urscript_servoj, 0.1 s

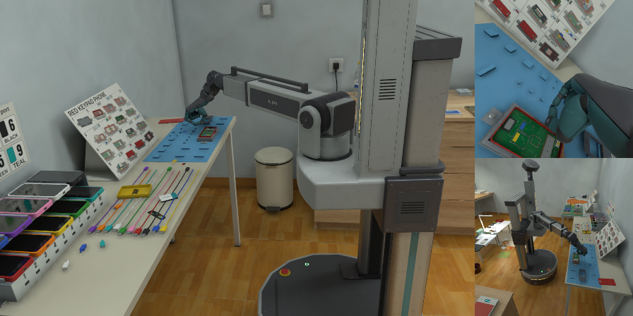R joints 49 92 138 27 -66 -50, 562 -467 833, 0 -1 -100, 100 -10 0, 0, tips 18 38 104, 19 55 103, 7 33 73, -8 29 66, -17 30 58. Torso joints 517. Base. Camera 218 1200 1405, 9 -91 -40, -100 -7 -7
servoj([0.8636, 1.5977, 0.138, 0.4691, -1.1441, -0.8683])
rq_move(255)
set_thumb([0.018, 0.038, 0.104])
set_index([0.019, 0.055, 0.103])
set_middle([0.007, 0.033, 0.073])
set_ring([-0.008, 0.029, 0.066])
set_little([-0.017, 0.030, 0.058])
set_torso([0.517])
set_base([0.000, 0.000, 0.0000])

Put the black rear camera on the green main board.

servoj([0.9442, 1.5958, 0.143, 0.5004, -1.1757, -0.9388])
set_thumb([0.019, 0.041, 0.102])
set_index([0.020, 0.052, 0.101])
set_ring([-0.008, 0.029, 0.064])
set_little([-0.017, 0.031, 0.059])
set_base([0.000, 0.000, -0.0002])
